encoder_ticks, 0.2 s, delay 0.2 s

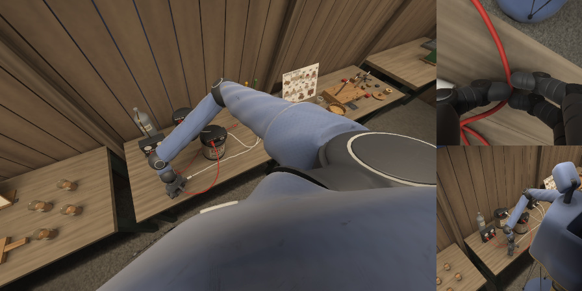R joints 68 9 -118 105 -64 -28 69, 455 80 20, -1 0 -100, -43 90 1, 0, tips 0 -9 156, 15 10 159, -15 9 159. Torso joints 929. Base. Head -26 58. Camera 119 -34 970, 47 -23 -85, -44 -90 0
2824,2153,701,3239,1320,1724,2833,0,0,-9,156,15,10,159,-15,9,159,929,0,0,2048,1752,2709

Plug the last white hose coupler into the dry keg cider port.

2824,2153,701,3239,1320,1724,2831,15,0,-22,169,15,20,170,-15,20,170,929,0,0,2048,1753,2708
